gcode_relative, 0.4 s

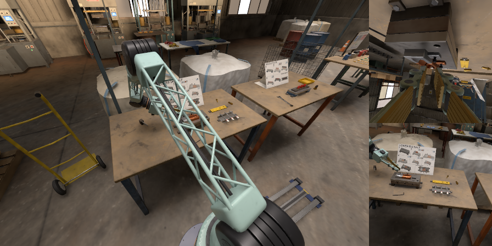R 823 -153 138, -33 -86 -40, 93 -36 1, 19. Base. Camera 56 174 775, 67 -32 -67, -43 -90 0

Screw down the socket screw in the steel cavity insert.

G91 G1 X1.2 Y-8.0 Z2.5 A23.2 B-8.3 C-17.6 S18.5
